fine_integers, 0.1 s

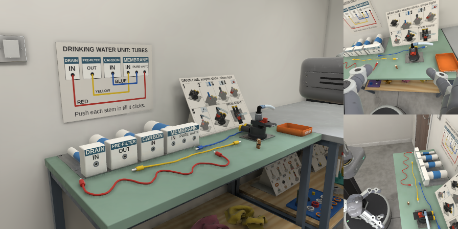R 413 -255 306, 74 46 -50, 36 -89 -28, 121, tips 0 -75 176, 30 124 158, 0 69 178, -30 124 158. Camera -271 606 356, 92 -34 -21, -35 -94 -1
41287,-25535,30586,-23832,-2677,-12584,12071,0,-7530,17602,3034,12357,15808,0,6871,17790,-3035,12357,15808

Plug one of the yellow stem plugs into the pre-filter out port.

41287,-25538,30586,-23839,-2672,-12587,10438,0,-6830,17602,3034,12492,15715,0,5671,17790,-3034,12492,15715
